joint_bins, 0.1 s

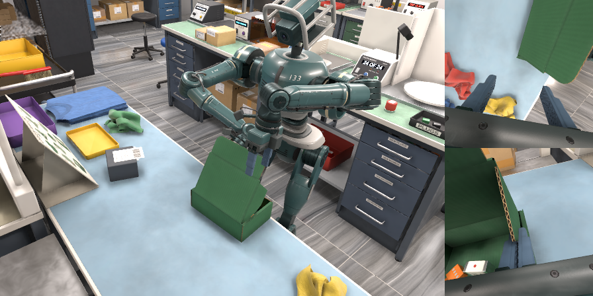R joints 90 9 -114 108 -158 92 117, 516 1 959, 90 -7 -44, -8 -100 -1, 2. L joints 122 30 -114 67 -66 86 -58, 583 222 1139, 15 -3 -99, -99 -1 -15, 70. Torso joints 398. Base. Camera 1259 632 1726, -65 -52 -56, -64 76 4

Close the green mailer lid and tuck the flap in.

128 128 128 128 128 128 128 0 126 118 131 129 129 127 137 163 128 128 128 128
